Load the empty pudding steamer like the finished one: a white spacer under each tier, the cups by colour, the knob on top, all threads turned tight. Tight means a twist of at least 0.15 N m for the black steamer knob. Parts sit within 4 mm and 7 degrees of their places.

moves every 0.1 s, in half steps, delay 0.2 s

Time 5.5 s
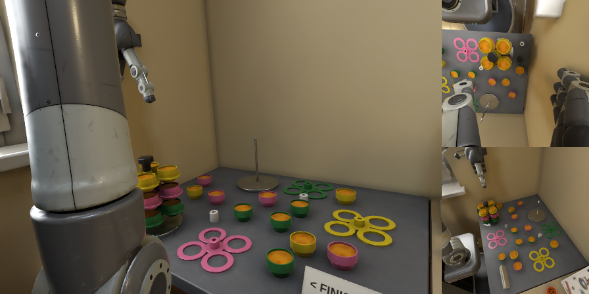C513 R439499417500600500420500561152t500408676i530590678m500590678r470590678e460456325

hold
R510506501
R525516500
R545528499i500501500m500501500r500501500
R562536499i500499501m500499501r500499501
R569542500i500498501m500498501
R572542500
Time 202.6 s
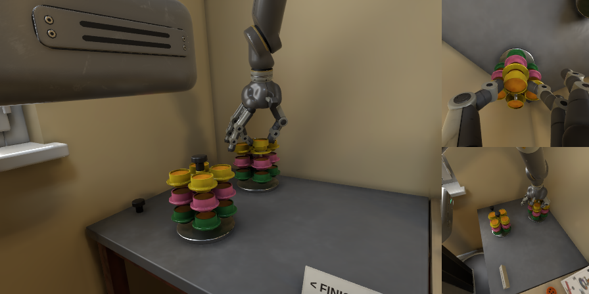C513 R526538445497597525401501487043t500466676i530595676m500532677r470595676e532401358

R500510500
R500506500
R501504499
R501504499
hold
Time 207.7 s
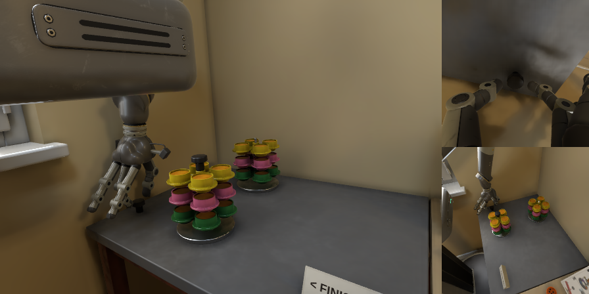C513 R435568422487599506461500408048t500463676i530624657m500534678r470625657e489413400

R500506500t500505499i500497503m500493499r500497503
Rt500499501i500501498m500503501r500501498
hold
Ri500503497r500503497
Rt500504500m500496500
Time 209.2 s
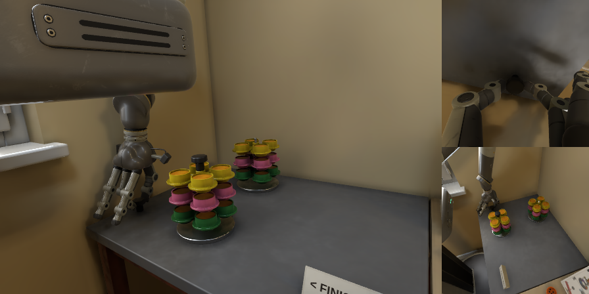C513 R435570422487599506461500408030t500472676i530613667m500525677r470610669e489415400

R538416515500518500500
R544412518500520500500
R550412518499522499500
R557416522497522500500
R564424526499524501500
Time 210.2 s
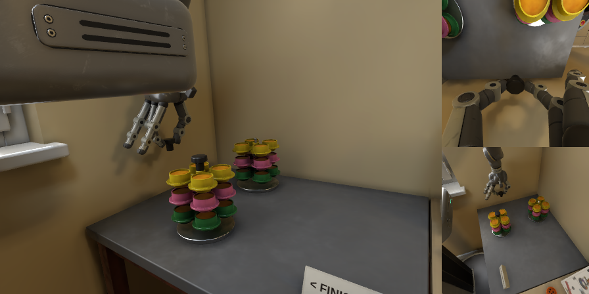C513 R462529433490599510432500427030t500472676i530606672m500525678r470609670e510389371

R595494537500526500500
R595498537499524499500
R597502538499524499500
R597502538501522499500
R598500537501522499500
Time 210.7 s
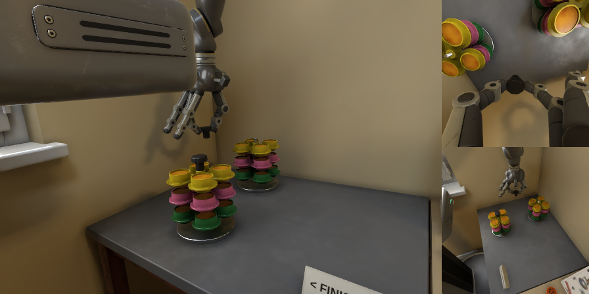C513 R488525443492599511416499446030t500472676i530606672m500525678r470609670e519392365

R594500535501522499500
R590502534500520500500
R581506531500516500500
R558516523501510499500
R534520514
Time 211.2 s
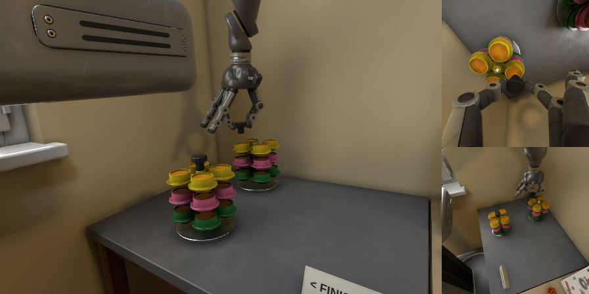C513 R515526453494599512406499465030t500472676i530606672m500525678r470609670e526399365

R516512507
R504504501
hold
hold
hold
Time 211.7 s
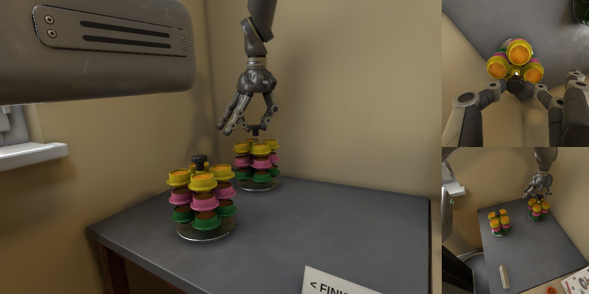C513 R524529457495599513405499469030t500472676i530606672m500525678r470609670e529404366

R499504501
R497506500
R497508500
R499510499
R500512500
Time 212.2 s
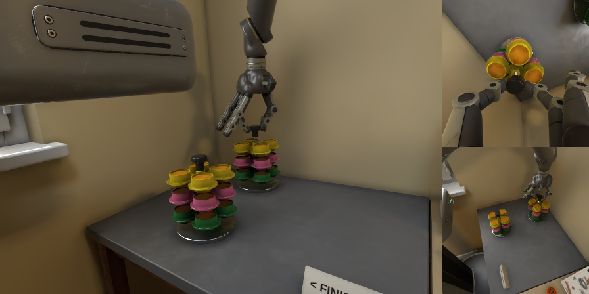C513 R524530457495599513405500469030t500472676i530606672m500525678r470609670e529405367

R500512500
hold
hold
hold
R501504499
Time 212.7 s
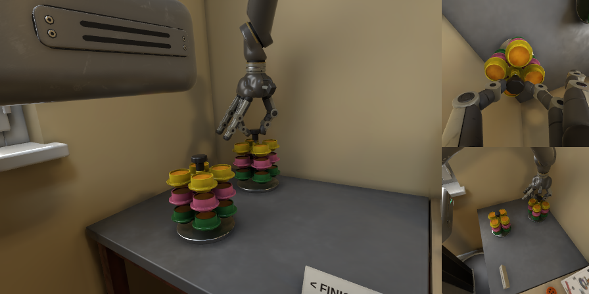C513 R524533457495599513405500469030t500472676i530606672m500525678r470609670e529406368

R501508499
R500508500
R500504500
hold
R500502500
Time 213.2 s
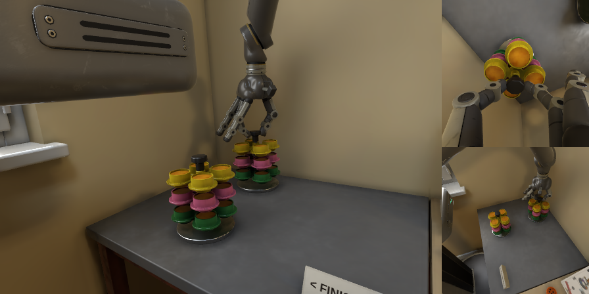C513 R524534457495599513405500469030t500473676i530606672m500525678r470609670e529407368

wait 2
R500500500491502497500t500505498i500501499m500491497
R499500501483502495500t500501500i500501500m500499500
R500504503482500493500t500498500i500501500m500501500
R499504501484500493500t500497500m500503500
R500504500490498496500t500496500m500503500
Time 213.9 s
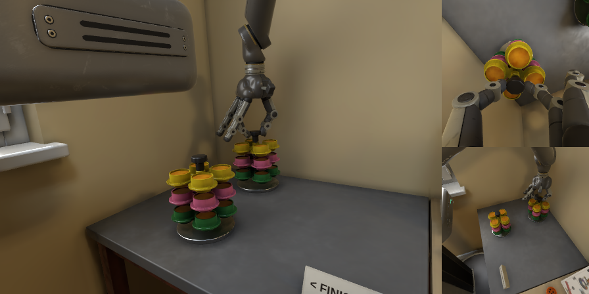C513 R524534457497600507405500469031t500472676i530604673m500526678r470609670e527407371

R500502500497492500500t500496500m500503500
R500500500500490500500i500503498r500502499
R500500500500492500500i500508494m500502500r500509494
R499500501500494500500i500514489r500507495
Ri500511492r500506495
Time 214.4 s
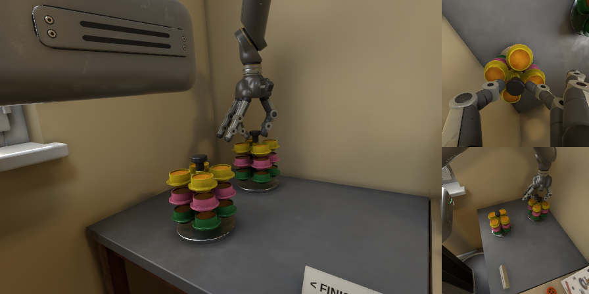C513 R524534457500600500406500465040t500467676i530605672m500530678r470609670e524409376

Ri500511492r500508493
Ri500514488r500505496
Ri500510491
Ri500508493r500505496
Rt500504500i500505495m500496500r500506495
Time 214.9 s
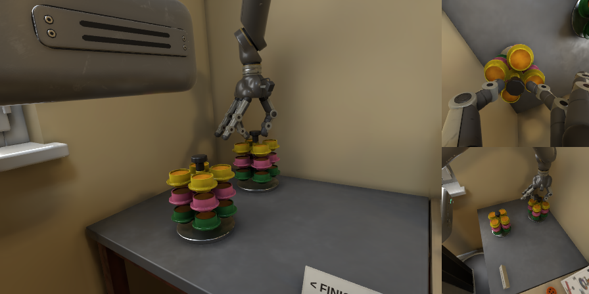C513 R524534457500600500407500462041t500467676i530617663m500531678r470617664e524409376

R500498500500502500500t500505500m500495500
R500498500501506499500t500505500i500503497
R500498500501508499500t500505500m500495500
R501500499500510500500t500502500m500501500e506502497
R501500499500510500500t500504499i500503497m500494498r500501499
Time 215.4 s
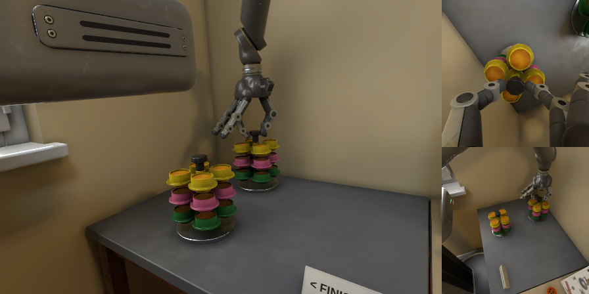C513 R524534457500600500407500465034t500470676i530620661m500528678r470623659e524409376

R500500500500510500500t500508497i500499501m500487496r500497502
R500500500500510500500t500511496i500495504m500481494r500493506
R500500500500510500500i500493505r500491507
R500498500500510500500t500511496i500492506m500482494r500493505
R500498500500512500500t500511497i500492506r500494504
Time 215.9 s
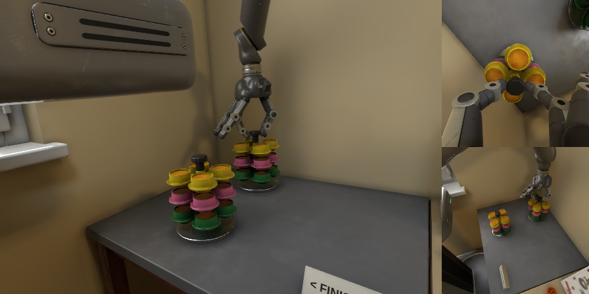C513 R524534457501600500404500473030t500472676i530618663m500526678r470618663e524409376

R500500500500522500500i500492505r500494504
R500498500500534500500i500495503r500493504
R500498500500556500500
R500500500500578500500i500496502r500495503
R500500500500592500500i500495503r500494503
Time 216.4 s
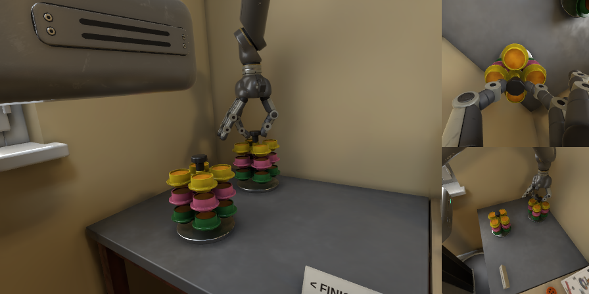C513 R524534457500600500400500492030t500473676i530606671m500526678r470607670e523408376

R500500500500600500500
R500500500500604500500i500496502
R500500500500604500500r500496502e480488506
R500500500501604499500
R500500500500604500500i500498501r500497501
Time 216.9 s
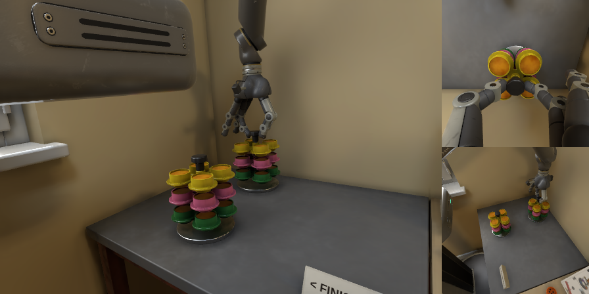C513 R524534457500600500431500572030t500473676i530601674m500526678r470599674e517405379

R500500500500604500500
R500500500500604500500i500498501r500498500
R500500500500604500500
R500500500500604500500
R501500499500604500500e475492509
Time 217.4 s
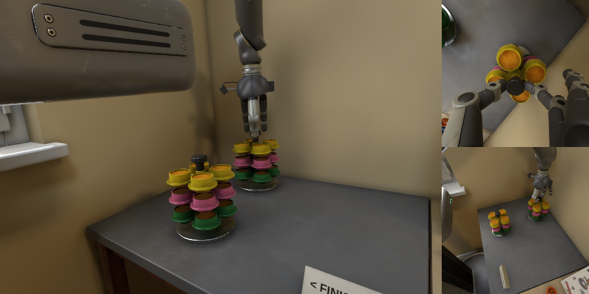C513 R524534457500600500524500597030t500473676i530598675m500526678r470595676e510402382

R500500500501602499500
R500500500501602499500
R500500500500604500500
R500500500500604500500
R500500500500604500500
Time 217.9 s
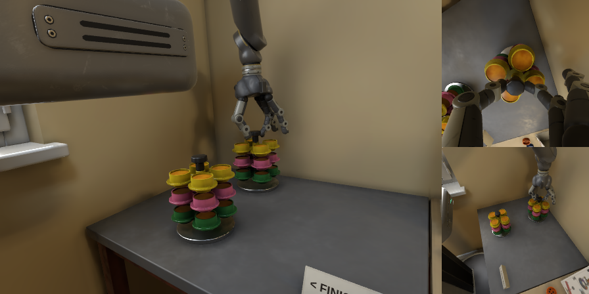C513 R524534457500600500595500532030t500472676i530598675m500526678r470594676e502400386

R501500499500604500500
R500500500500602500500e470500513
R500500500500602500500
R500500500500604500500
R500500500499604499500
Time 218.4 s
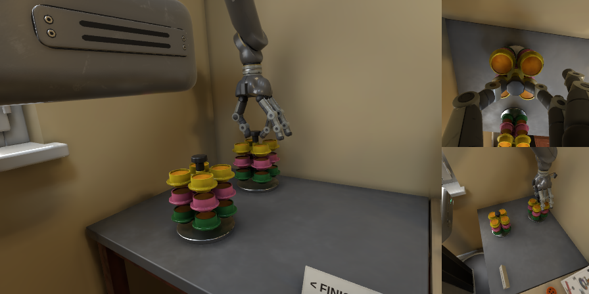C513 R524534457500600500578500437030t500473676i530598675m500526678r470594676e493399390

R500500500499602499500
R500500500500602500500
R500500500500596500500e469506512
R500500500500560500500
hold
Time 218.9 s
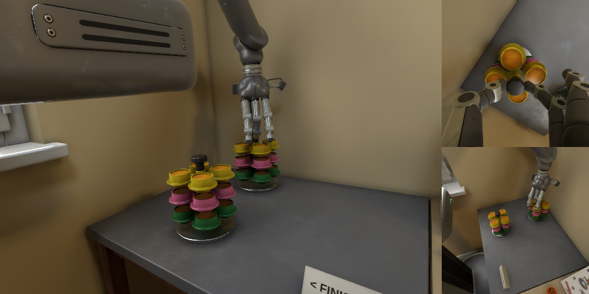C513 R524534457500600500489500401030t500473676i530598675m500526678r470594676e482401395

hold
R500500500499500499500
hold
hold
Rt500492500i500496502m500504500r500497501
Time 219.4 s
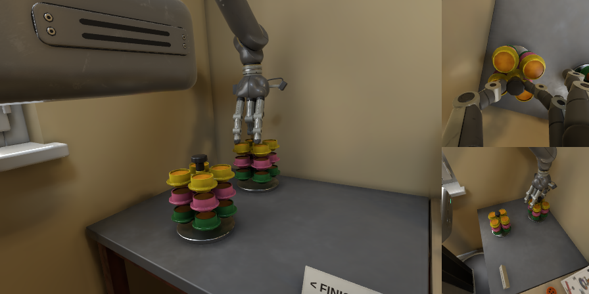C513 R524534457500600500463500407030t500473676i530598675m500526678r470594676e479402396

Rt500493500i500502498r500498500
Rm500503499
Rt500495500i500503498m500504499r500498500
Rt500498500i500498500m500504500r500497501
Ri500497501m500503501r500497501
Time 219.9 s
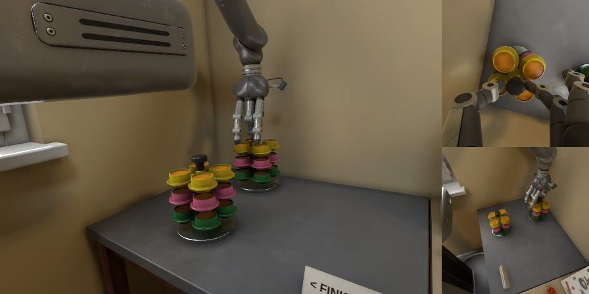C513 R524534457500600500463500407039t500467676i530598675m500529677r470592676e479402396

Ri500497501r500497501
Ri500496501
Rr500498500
Ri500496501r500498500
Ri500496501r500498500
Ri500496501r500497500
R500500500500496500500i500496501
R500498500501484501500i500496501r500497501
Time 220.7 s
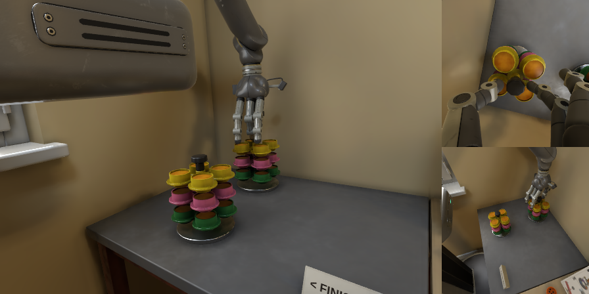C513 R524535457500600500463500407045t500465676i530591676m500533678r470586677e479402396

R501498499501464501500r500496501
R500498497500432500500i500497501
R499500499500406500500i500497500r500498500
R500500500500396500500
R501500501500394500500i500498500
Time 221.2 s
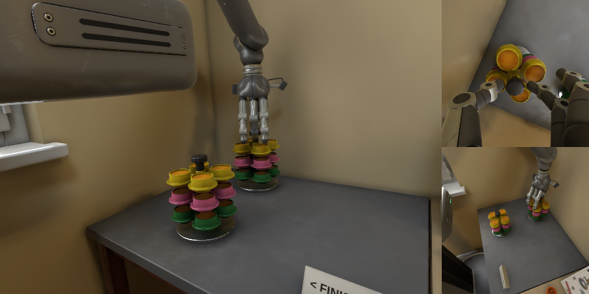C513 R524534457500600500493500400044t500465676i530586678m500533678r470581678e483401394

R500498500501392501500i500497500
R500500500501392501500e545496480
R500500500500394500500
R500498500500394500500
R500500500500394500500
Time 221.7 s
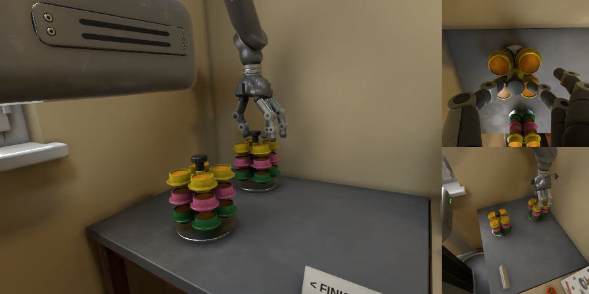C513 R523534457500600500582500442044t500465676i530581678m500533678r470581678e493399390

R500500500500392500500
R501500499500392500500
R501500499500394500500e541506481
R499500499500394500500
R500500500500394500500
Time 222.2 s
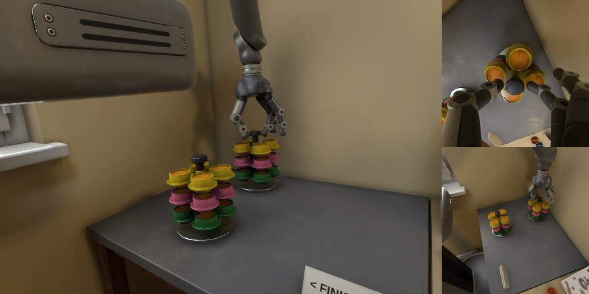C513 R524534457500600500591500541044t500465676i530580678m500533678r470581678e502400386

R500500500500394500500
R500500500500394500500
R500500500499392501500
R500500500499394501500
R500500500500396500500
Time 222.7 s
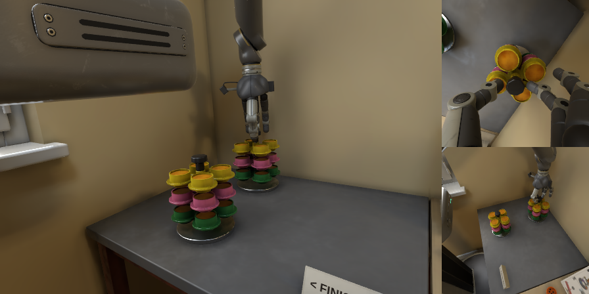C513 R524534457500600501501499600044t500465676i530580678m500533678r470581678e513403381

R500500500500396500500
R500500500500398500500
R501500499500398500500e528516485
R500500500500398500500
R501500499500400500500
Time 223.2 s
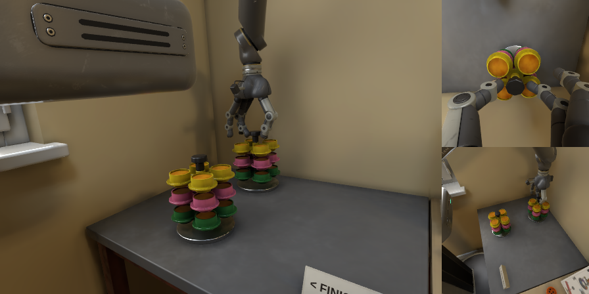C513 R524534457500600500422500562044t500465676i530580678m500533678r470581678e519405378

R500500500501400499500e528518485
R499500499500400500500
R501500499500426500500
R501500501500466500500
R499500501500492500500
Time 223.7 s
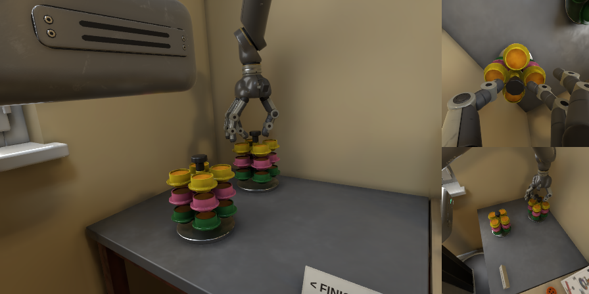C513 R524534457500600500405500470044t500465676i530580678m500533678r470581678e526410375

hold
hold
R499502499500504500500t500508500i500544479m500492500r500544479
R499502499500508500500t500501500m500498500
R500500500500510500500t500505499i500531484m500492498r500531484
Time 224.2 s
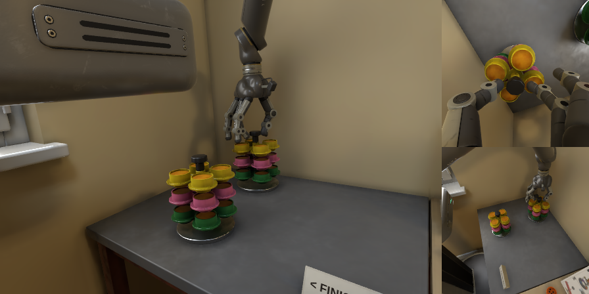C513 R524534457500600500410500456044t500465676i530580678m500533678r470581678e527411374

R501498501500510500500t500505500i500511492m500495500r500510492
R500500500500510500500t500505500m500496500r500503497
R500500500500510500500t500500501m500502501
R500500500500510500500t500502499i500499501m500494498r500501499
R500500500500510500500t500507498i500493506m500487496r500499501
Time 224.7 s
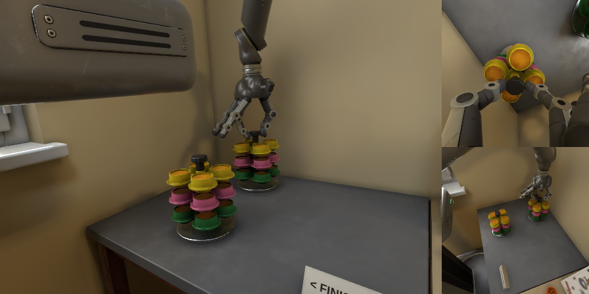C513 R523534457500600500407500464033t500471676i530624657m500527678r470622660e526410375

R500500500500510500500t500511496m500482494r500495504
R501500499500512500500i500492506r500492506
R501500499500522500500t500511497i500492506m500483495r500492506
R500500500500536500500i500492506r500492506
R500500500500556500500i500492505r500492505
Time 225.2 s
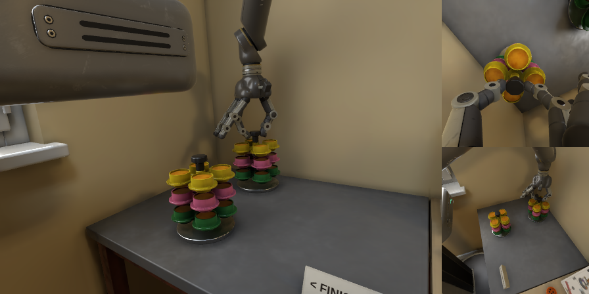C513 R523535457500600500404500473030t500472675i530618663m500525677r470616664e526410375

R501500499500576500500i500492505m500483494r500495503
R501500499500590500500i500492505e489490506
R500500500500596500500i500492505r500496502
R501500499500600500500i500492504r500495503
R500500497500602500500
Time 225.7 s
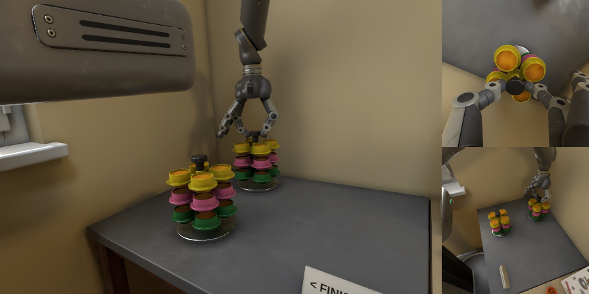C513 R523534457500600500406500533030t500472675i530606671m500525678r470606671e523408376

R499500499500604500500i500496502r500496502
R499500499500604500500i500496502
R499500499500604500500e479492510
R499500499499602501500r500498501
R499500499499602501500
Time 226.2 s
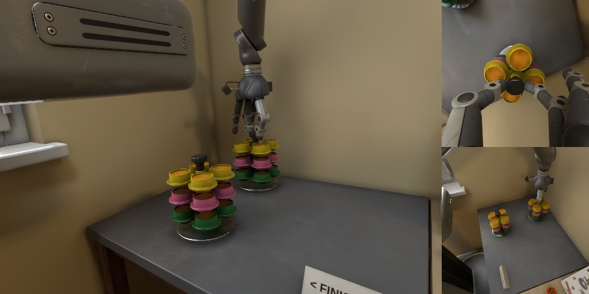C513 R524535457500600501475499597030t500472675i530597676m500525678r470600674e516404380

R499500499500604500500
R499500499500604500500
R499500499500604500500
R499500499500604500500
R499500499500604500500
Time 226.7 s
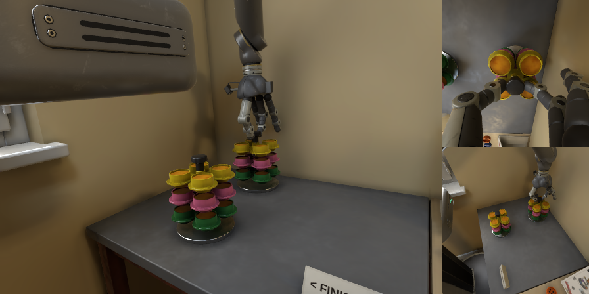C513 R524535457500600500568500573030t500472675i530595676m500525678r470598675e509401383

R499500499500602500500
R500500500500602500500e473498513
R500500500500604500500
R500500500500604500500
R500500500500602500500
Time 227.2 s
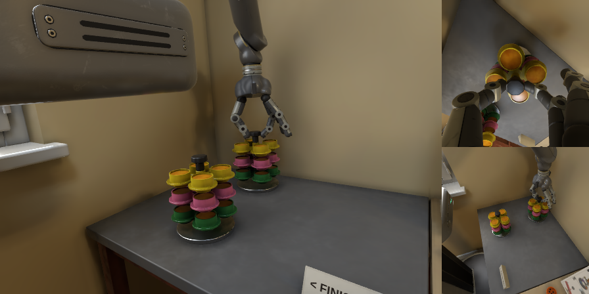C513 R524535457500600500598500482030t500472676i530595677m500525678r470598675e500400387

R499500501500602500500
R500500500500604500500
R500500500500604500500
R500500500500604500500e468504513
R500500500500598500500
